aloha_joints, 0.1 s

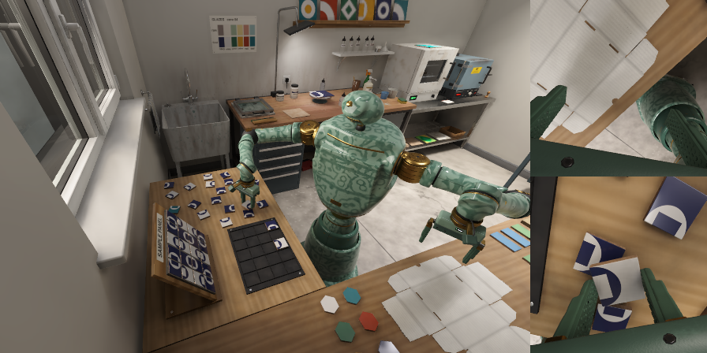R joints 77 63 -74 110 115 -109 79, 457 -324 50, 0 0 -100, 1 -100 0, 49. L joints 95 89 -62 121 159 -143 91, 346 425 230, 0 0 -100, 0 -100 0, 110. Torso joints 292. Base. Camera 1080 282 847, -63 -51 -59, -64 77 2
[1.663, 1.553, -1.087, 2.119, 2.778, -2.498, 1.584, 1.00, 1.338, 1.104, -1.284, 1.917, 1.999, -1.906, 1.386, 0.44, 0.292, 0.000, 0.000, 0.000]

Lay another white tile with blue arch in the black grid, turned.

[1.663, 1.554, -1.087, 2.119, 2.777, -2.498, 1.583, 1.00, 1.346, 1.034, -1.283, 1.894, 2.004, -1.937, 1.287, 0.35, 0.292, 0.000, 0.000, 0.000]
